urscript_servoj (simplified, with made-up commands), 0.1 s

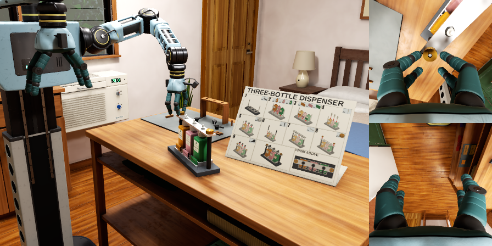R joints 114 21 -101 64 -69 98 133, 555 -125 382, 0 0 -100, 0 100 0, 112, tips 19 -66 131, 19 66 131, -19 66 131, -19 -66 131. L joints 18 108 -38 120 -84 65 -47, 343 434 173, 0 0 -100, 39 -92 0, 33, tips 18 25 131, 19 -25 131, -19 -24 131, -19 24 131. Torso joints 796. Base. Camera 1352 -445 548, -70 64 -31, 67 74 1
right: servoj([1.9983, 0.3695, -1.7592, 1.1215, -1.2016, 1.7170, 2.3139])
right: rq_move(0)
right: set_thumb([0.019, -0.066, 0.131])
right: set_index([0.019, 0.066, 0.131])
right: set_middle([-0.019, 0.066, 0.131])
right: set_ring([-0.019, -0.066, 0.131])
left: servoj([0.3169, 1.8919, -0.6587, 2.0995, -1.4587, 1.1414, -0.8176])
left: rq_move(179)
left: set_thumb([0.018, 0.025, 0.131])
left: set_index([0.019, -0.025, 0.131])
left: set_middle([-0.019, -0.024, 0.131])
left: set_ring([-0.019, 0.024, 0.131])
set_torso([0.796])
set_base([0.000, 0.000, 0.0000])

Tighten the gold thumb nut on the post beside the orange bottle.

left: servoj([0.2898, 1.8489, -0.5883, 2.0940, -1.4737, 1.1935, -0.1036])
left: set_thumb([0.018, 0.025, 0.132])
left: set_index([0.019, -0.025, 0.132])
set_base([0.000, 0.000, 0.0002])
